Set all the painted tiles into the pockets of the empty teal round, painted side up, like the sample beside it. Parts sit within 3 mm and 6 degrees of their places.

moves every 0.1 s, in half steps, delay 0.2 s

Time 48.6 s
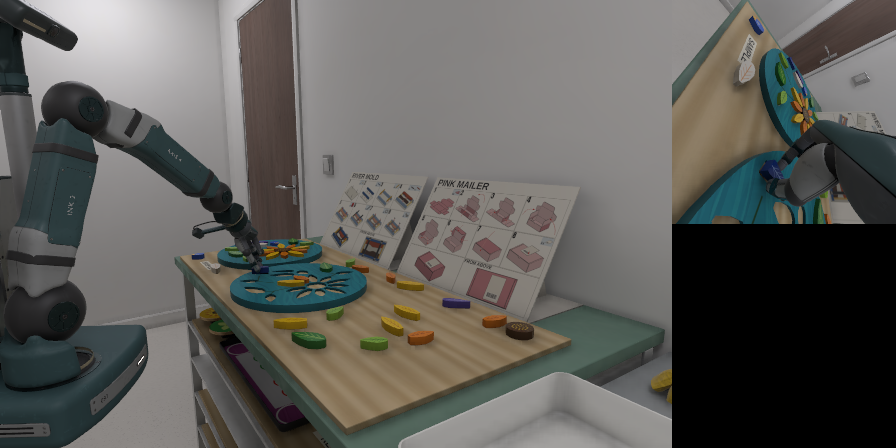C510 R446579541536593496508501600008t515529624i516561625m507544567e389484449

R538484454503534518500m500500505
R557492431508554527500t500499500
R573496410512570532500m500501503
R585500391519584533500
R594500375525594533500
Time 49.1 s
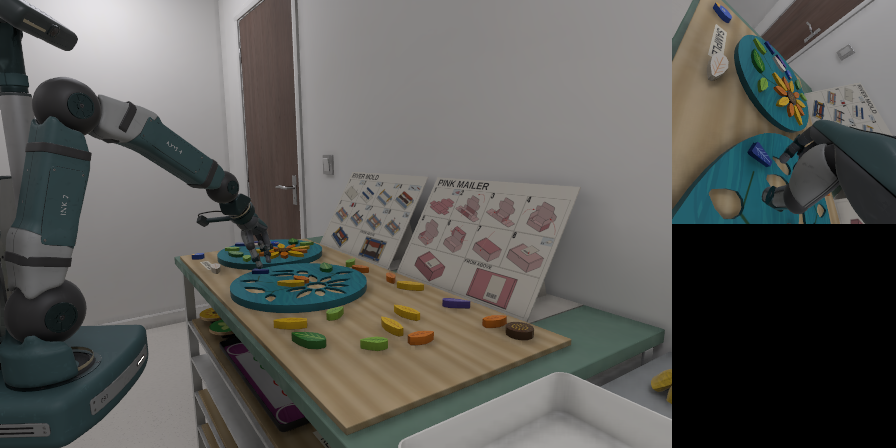C510 R452575532522597492532500595025t515519624i516574625m507543573e388483444

R598500362532600528500
R598502358539602524500
R595502357544600515500
R588504360548596508500
R577504370549588501500
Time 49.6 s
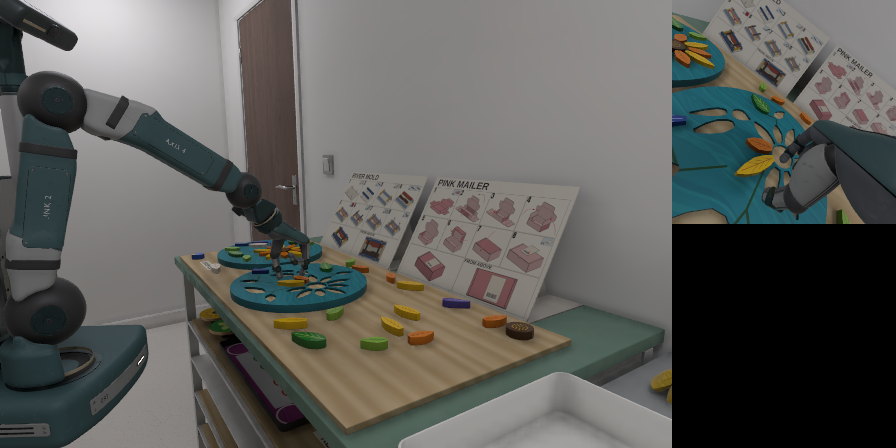C510 R476575499493598519596501529025t515519624i516574625m507543574e387482435

R565508383549578494500
R550516406544560487500
R536524431535544485500
R520526458520526490500
R509522479509510495500
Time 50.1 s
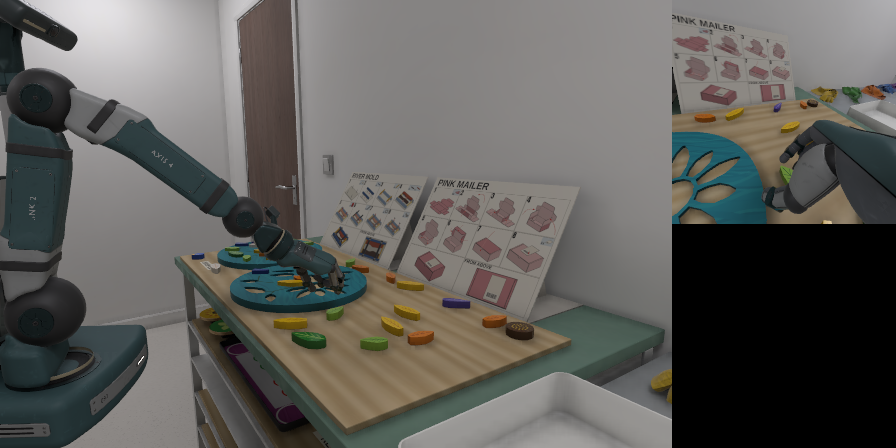C510 R494577473521580556592502462025t515519624i516574625m507543574e389482433

hold
hold
hold
hold
hold
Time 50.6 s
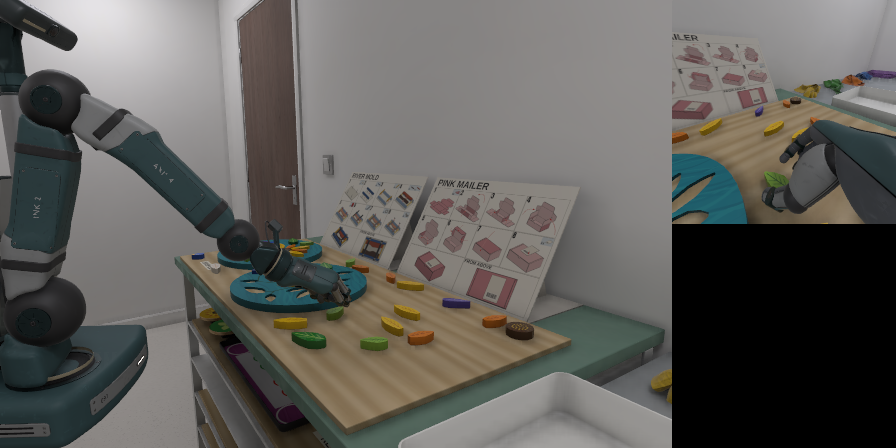C510 R496580469529576559589501455025t515519624i516574625m507543574e391483433

R501510497499500503500t500505500i500495500
R501520497
R501524497t500505500i500495500
R500522496498500501500t500504500i500495500
R500512496t500504500i500495500
Rt500504500i500495500
